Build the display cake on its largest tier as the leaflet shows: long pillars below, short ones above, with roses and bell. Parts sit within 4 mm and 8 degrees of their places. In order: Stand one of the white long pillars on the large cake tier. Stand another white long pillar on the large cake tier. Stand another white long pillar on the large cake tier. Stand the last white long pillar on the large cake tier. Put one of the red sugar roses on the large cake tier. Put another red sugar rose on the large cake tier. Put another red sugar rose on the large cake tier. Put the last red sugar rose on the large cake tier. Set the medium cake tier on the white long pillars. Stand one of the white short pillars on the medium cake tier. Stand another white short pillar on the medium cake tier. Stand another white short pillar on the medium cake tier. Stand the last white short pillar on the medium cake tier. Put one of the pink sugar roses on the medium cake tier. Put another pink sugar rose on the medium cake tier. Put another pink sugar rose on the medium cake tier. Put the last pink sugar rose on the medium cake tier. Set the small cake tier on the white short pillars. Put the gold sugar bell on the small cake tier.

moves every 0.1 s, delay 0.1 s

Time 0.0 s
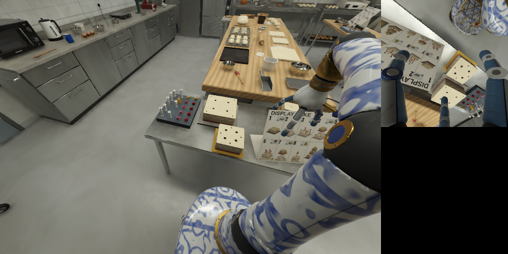C550 R603592336500600500402500520142t500418647i571541647m429541647e558532267

hold
R500497500
R500491500e500491500
R500483500e500482500
R500477500e500477500
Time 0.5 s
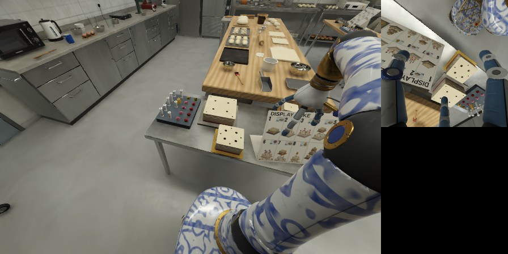C550 R603592336500600500402500520142t500418647i571541647m429541647e558533267

R500473500e500478500
R500474500e500478500
R500477500e500479500
R500480500e500479500
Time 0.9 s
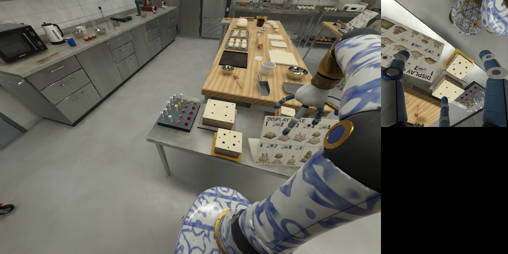C550 R602590336500600500402500520142t500418647i571541647m429541647e558532267

R500480500e500479500
R500484500e500479500
R500492500e500485500
R500498500
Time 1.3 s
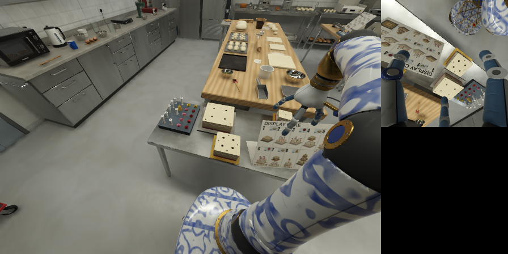C550 R602592336500600500402500520142t500418647i571541647m429541647e558532267

hold
hold
hold
hold
B503503499
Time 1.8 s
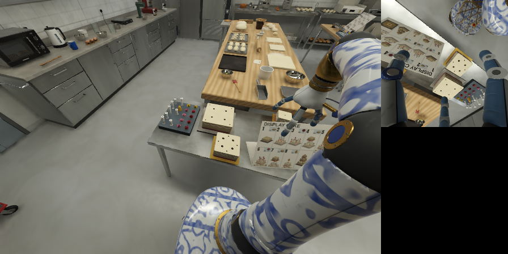C550 R602592336500600500402500520142t500418647i571541647m429541647e558532267

B509510497
B516518495
B522526494
B528533492
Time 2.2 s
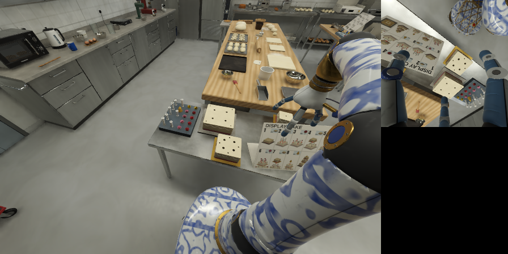C550 R602592336500600500402500520142t500418647i571541647m429541647e558532267

B534538490
B539544488
B543548487
B544550487
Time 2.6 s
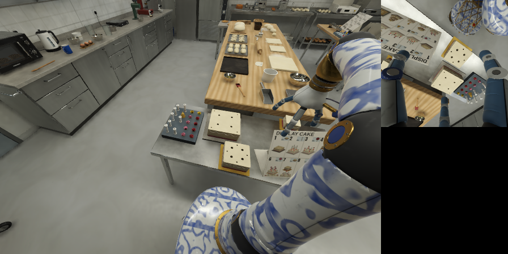C550 R602592336500600500402500520142t500418647i571541647m429541647e557532267

B546551487
B544549487
B543548487
B539545488
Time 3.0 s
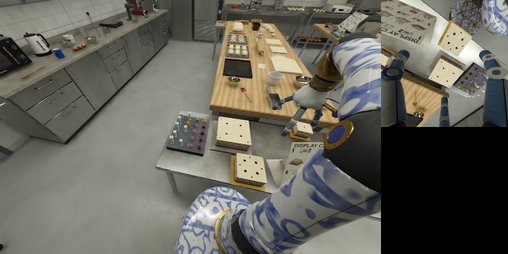C550 R602592336500600500402500520142t500418647i571541647m429541647e556532270

B535540490
B530534491
B524527493
B517519495
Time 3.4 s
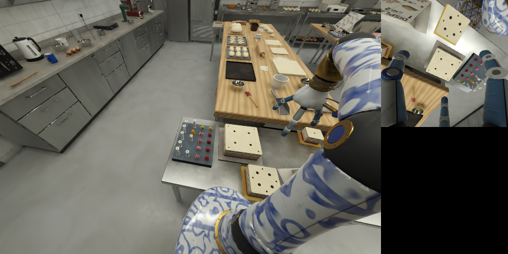C550 R603592336500600500402500520142t500418647i571541647m429541647e558532267

B509511498
hold
hold
hold
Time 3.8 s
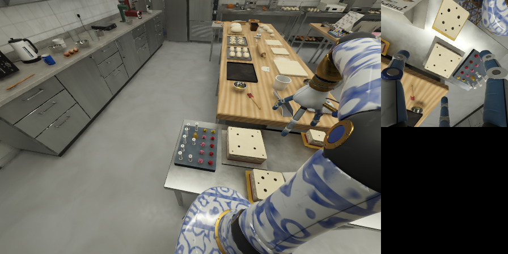C550 R602592336500600500402500520142t500418647i571541647m429541647e558532267

hold
hold
hold
hold
hold
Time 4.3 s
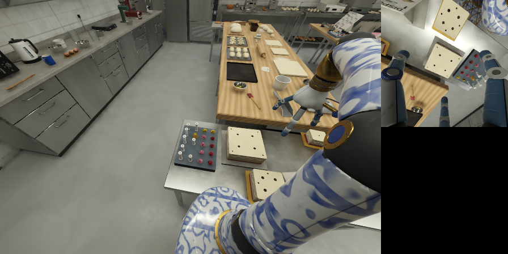C550 R602592336500600500402500520142t500418647i571541647m429541647e558532267

R499502505t500505500i496498500m504498500
R498504509t500510500i491495500m509495500
R498503508t500511500i490494500m510494500
Rt500510500i491495500m509495500
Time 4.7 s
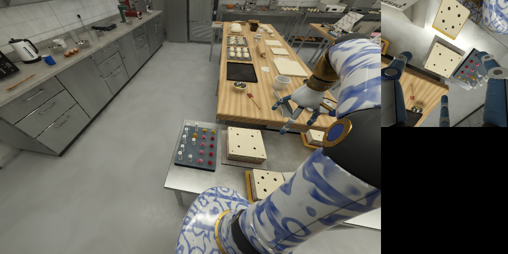C550 R602593338500600500402500520129t500427647i562536647m438536647e559532269

Rt500507500i491495500m509495500
Rt500506500i491495500m509495500
Rt500505500i491495500m509495500
R499501502t500506500i491495500m509495500
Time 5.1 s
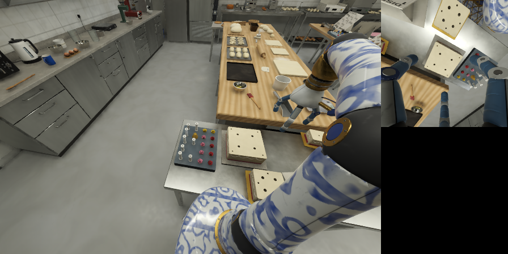C550 R602593339500600500402500520109t500435647i553531647m447531647e559532269

R497504511t500507500i491494500m509494500
R493511526501500501500t500508500i491494500m509494500
R486519543501500502500t500508500i490494500m510494500
R476528557501500502500t500508500i490494500m510494500e510515541
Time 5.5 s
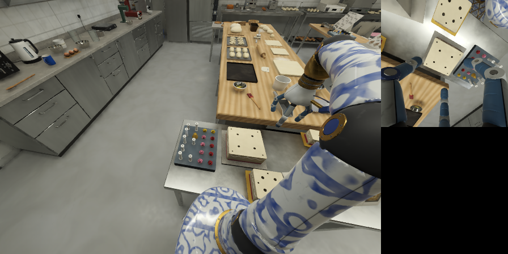C550 R600597346499600501402499520087t500444647i543524647m457524647e561534272

R463538569501500502500t500508500i489494500m511494500e504522552
R448548575501500502500t500508500i489494500m511494500e496529559
R433558576t500511500i489494500m511494500e486535563
R419565572500499500500t500512499i494497499m506497499e474541563
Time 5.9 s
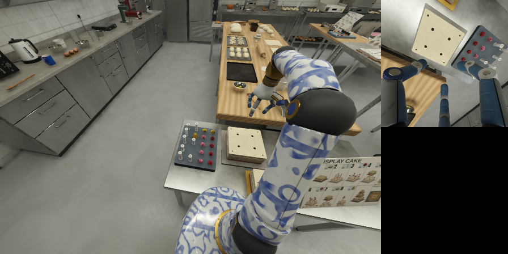C550 R578618380496600500402496520058t500456647i529517647m471517647e562547301

R409568561t500513499i495497499m505497499e463545556
R404569548501499499500t500512500e455546547
R408564533501499498500t500507498i488493496m512493496e452544534
R416558520502498498500t500501500i499500500m501500500e454538524
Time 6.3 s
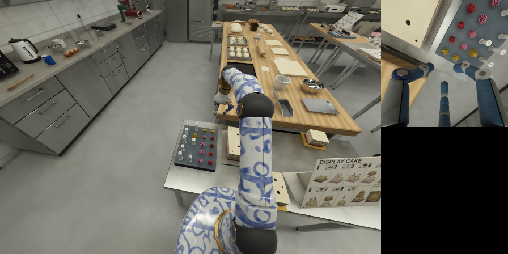C550 R545643400497600498402498519042t500469647i524514646m476514646e550563319

R430549511502498498500t500502500i499499500m501499500e460532515
R451534505t500513496i489494495m511494495
R472519501t500501501i503502501m497502501
R490507500t500498501
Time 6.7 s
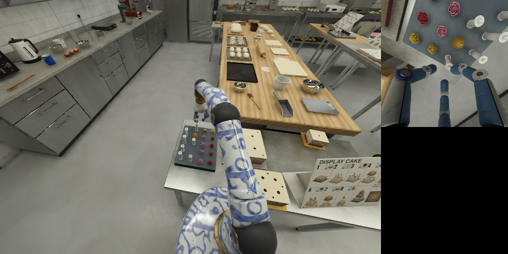C550 R518662405500600499401500517024t500477644i516509643m484509643e533578327

hold
hold
hold
R500499500
hold
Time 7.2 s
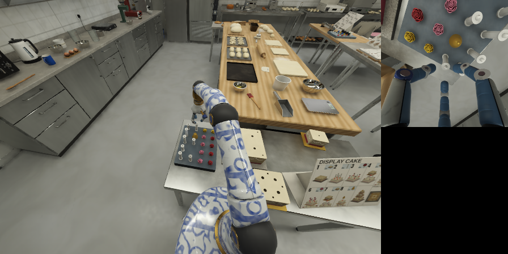C550 R517662405500600500401500517040t500472646i524514646m476514646e532579327

R500499500
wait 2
R500501500
R499507500
R497514499
R498522499
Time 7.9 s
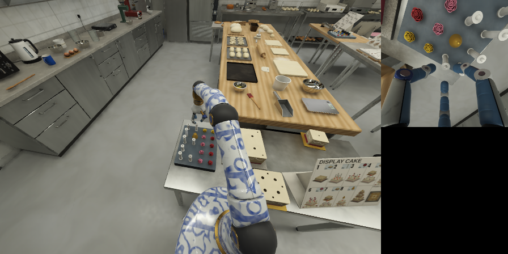C550 R517664405500600500401500517040t500472646i524514646m476514646e531580328

R499526499
R500521500
R500512500
R500505500
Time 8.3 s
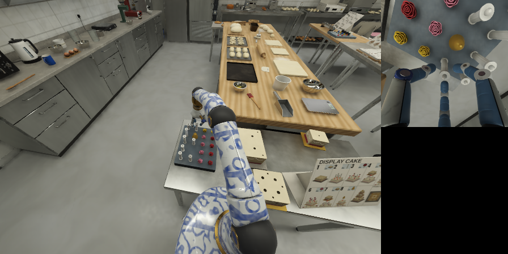C550 R516673405500600500401500517040t500472646i524514646m476514646e531583329

hold
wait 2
R500500500t500505500i496497500m504497500
R500501500t500511500i491495500m509495500
Rt500512500i490494500m510494500
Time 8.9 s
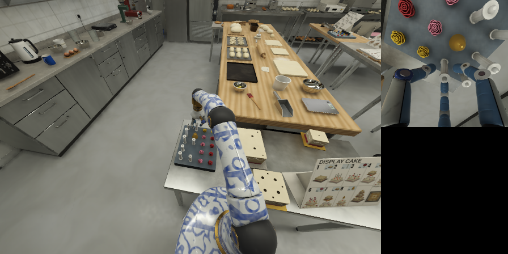C550 R516674405500600500401500517036t500474646i522513646m478513647e531584329

R500501500t500512500i490494500m510494500
R500501500t500504498i494496497m506496497
R500501500t500501500i499499500m501499500
R500500500t500504498i494497497m506497497
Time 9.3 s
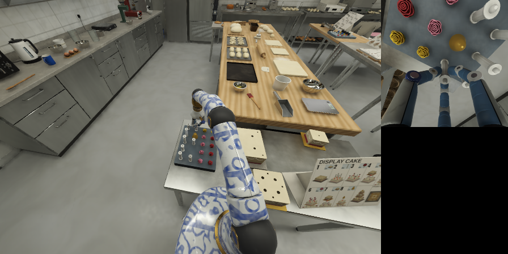C550 R516675405500600500401500517014t500485647i514508647m487508647e531584330

R501497499t500513495i486492493m514493493
R501490499t500519491i478487486m522488486
R501482500t500518490i477486485m523487485
R503472499
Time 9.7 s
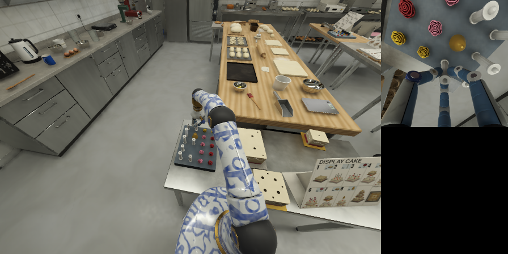C550 R516673405500600500401500517011t500487646i512507646m488507646e531583329

R508466498
R523469494
R537477491
R547483488
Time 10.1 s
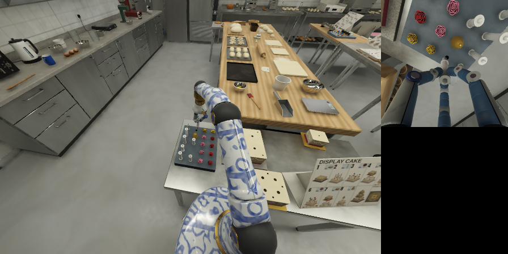C550 R521661404500600500401500517010t500488646i512507646m488506646e534575326

R551486487
R551487487
R551487487500501499500
R551487487
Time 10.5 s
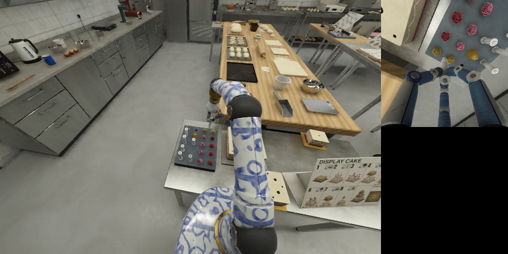C550 R542654398499600500401499517010t500488646i512507646m488506646e545565321

R552488486499501500500
R552490487499501500500e519491491
R553492487e519493491
R552495487e521496492
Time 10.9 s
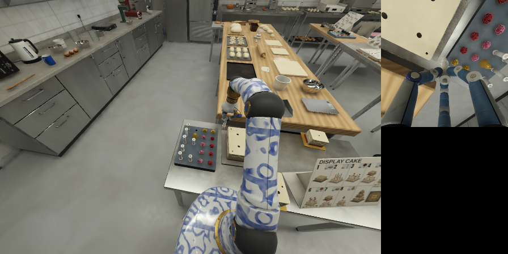C550 R564649392500600500402499518010t500488646i512507646m488506646e554559315

R553496487500501500500e522498493
R553498487
R552499486499501499500i479486485m523489485
R551500487
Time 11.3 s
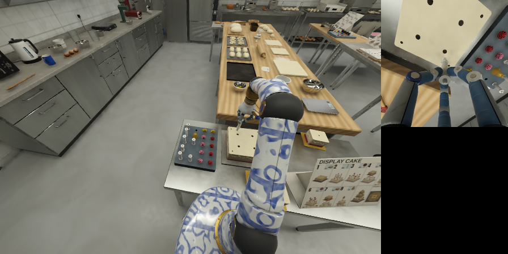C550 R590648385500600500402499519010t500488646i511507646m488506646e566558312

R547500489
R535501492
R522501494
R510501497
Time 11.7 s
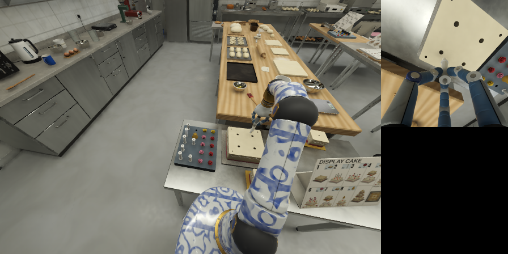C550 R607648381500600499402500520010t500488646i512507646m488507646e573560311

hold
R500500500
hold
R500500499
R500503497
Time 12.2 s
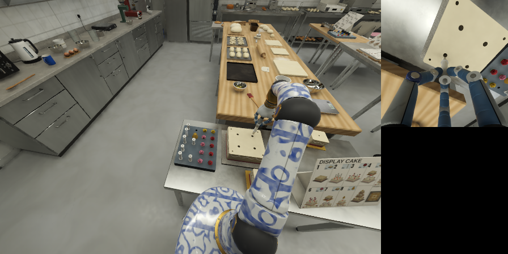C550 R609648380500600499402500520010t500488646i512507646m488507646e573560311

R500507495501500501500
R500509496
R500509498
R500508499
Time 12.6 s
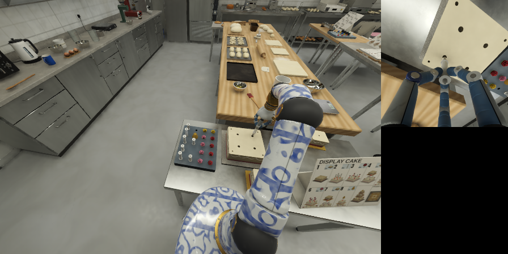C550 R609651379500600500402499520010t500488646i512507646m488507646e574560310

R500509500
R501512500
R500515500
R500515500
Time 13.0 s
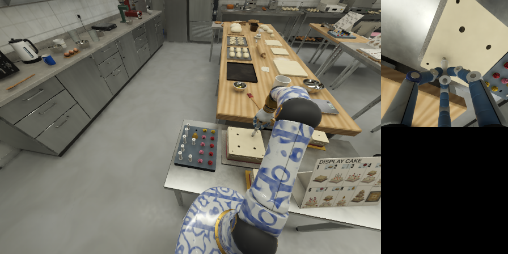C550 R609655378499600500402499520010t500488646i512507646m488507646e575561311

R500512500
R500507500
hold
hold
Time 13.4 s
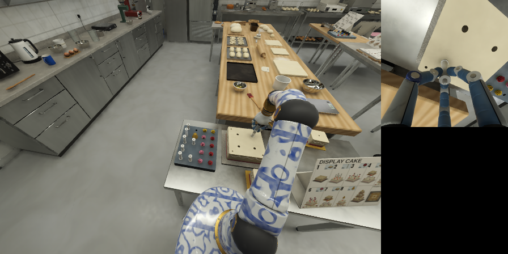C550 R609660379500600500402499520010t500488646i512507646m488507646e575563312

Rt500509496i489492494m512494494
R500499500t500501500i499500500m501500500
Rt500499500i501500500m499500500
R500499500t500499499i501501499m499501499
R500498500t500498499i501501499m499501499
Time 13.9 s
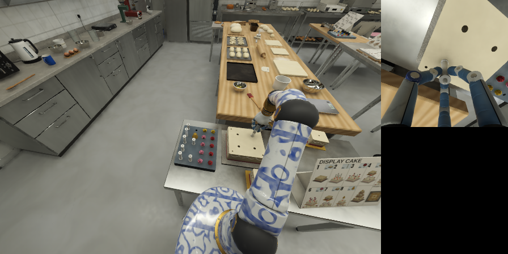C550 R609660379500600500402499520014t500486646i513508647m486508646e575563312

R500497500t500498500i502501500m498501500
R500490500t500490500i508504500m492505500
R499482500t500488501i510505501m491506501
R495471500
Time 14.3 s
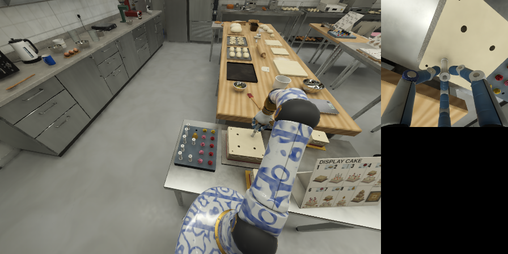C550 R609657379500600500402500520025t500480646i517510646m482510646e575562311

R487466501
R473475503500501500500i502501500m498501500
R460489505
R451501505499501500500
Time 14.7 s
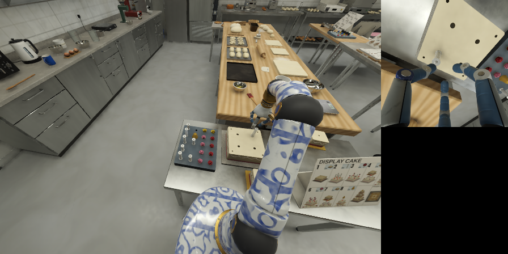C550 R600646380500600501402500521039t500473647i524514647m477514647e571557309

R446506506
R445508506500501500500
R446510506500502500500
R446510506e474500506
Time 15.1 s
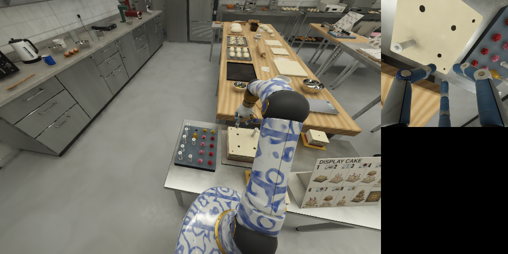C550 R578649382500600500402500522039t500473647i524514647m476514646e561554309

R444510506500501501500
R445510506500501501500
R446510505500502500500
R445510506
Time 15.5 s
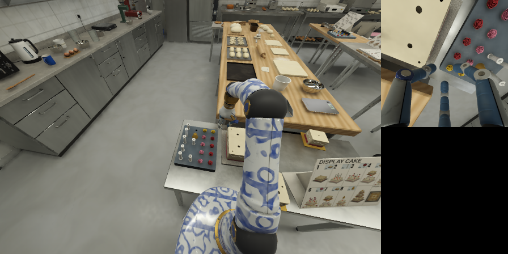C550 R551654386500600500403500525039t500473647i524514647m476514646e548555312

R444510506500501500500
R445510506500501501500
R445510506500502501500
R445510507
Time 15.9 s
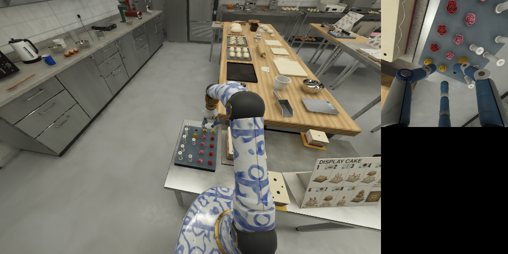C550 R530658388500600500404500526039t500473647i524514647m476514646e540558315

R446510507501501500500
R447509506
R451508505500501500500
R462507504
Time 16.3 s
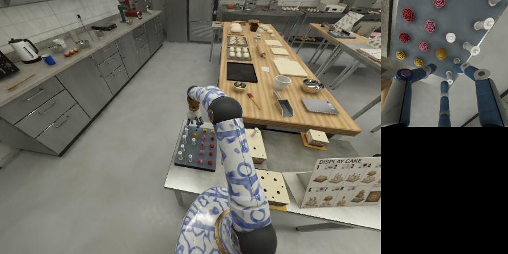C550 R505662392501600500404501528039t500473647i524514647m476514646e526568320

R476505503
R489502501
hold
hold
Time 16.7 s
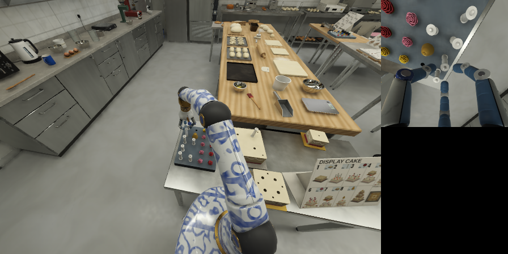C550 R498664393500600500404501528039t500473647i524514647m476514646e523571321

hold
R500506500
R499514500
R499520500
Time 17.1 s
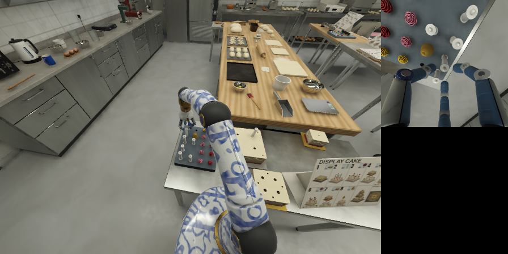C550 R498667393500600500404500528039t500473647i524514647m476514646e522572322

R500522500
R501518499
R500511500
R500505500
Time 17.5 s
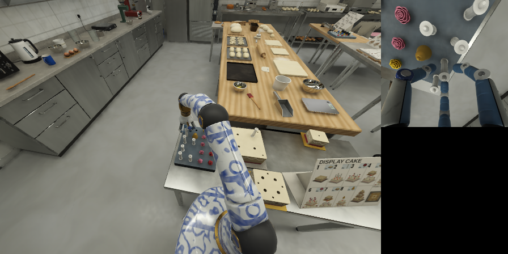C550 R498674393500600500404500528039t500473647i524514647m476514646e522576323

hold
hold
hold
Rt500506500i495497500m504497500
R500501500t500512500i490494500m509494500
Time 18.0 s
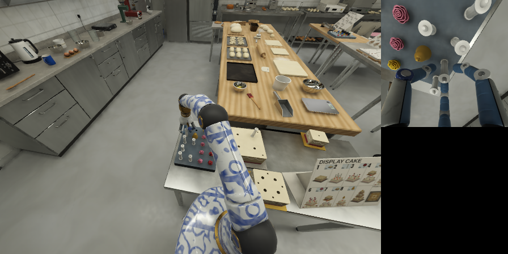C550 R498675393500600500404500528039t500473647i524514647m476514646e522576323

Rt500512500i489494500m510494500
R500501500t500506500i490494500m510494500
Rt500506500i495497500m505497500
R500501500t500502500
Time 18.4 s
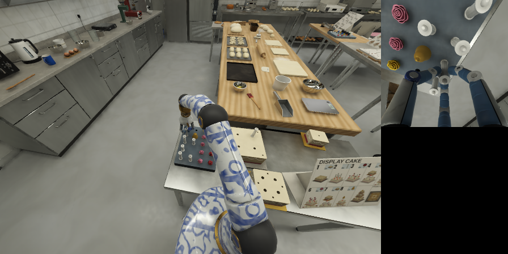C550 R498675393500600500404500528015t500484647i513508647m486508647e522576324

R500500500t500508496i491495494m508496495
R500497499t500514492i482490488m517490489
R500491499t500517490i479488485m521488486
R500482500t500517490i478487485m521488485
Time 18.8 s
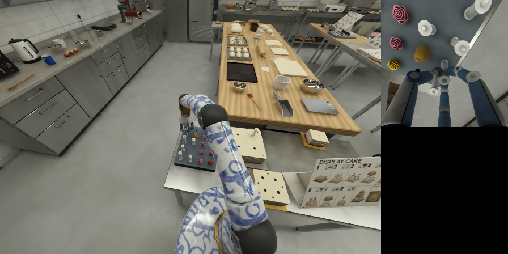C550 R498674392500600500404500528011t500487646i512507646m488507646e522576323

R502469500t500517490i478487485m522487485e500486491
R505458499
R512457495
R522461492
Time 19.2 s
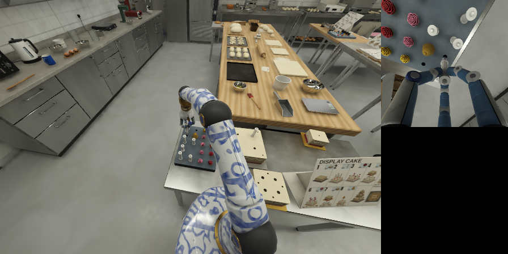C550 R499660392500600500404500528010t500487646i511507646m488507646e523570320

R535472488500501500500
R545484485
R550492483
R551497483
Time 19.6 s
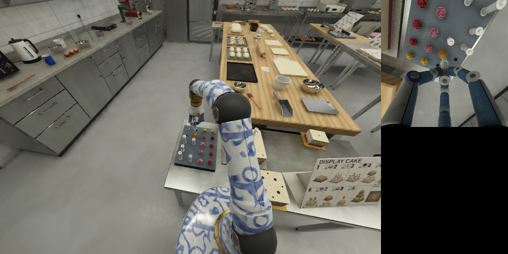C550 R518650386500600501404499529010t500487646i511507646m488507646e533555311

R552499483499501500500
R551499483
R550499483
R551499482499501499500
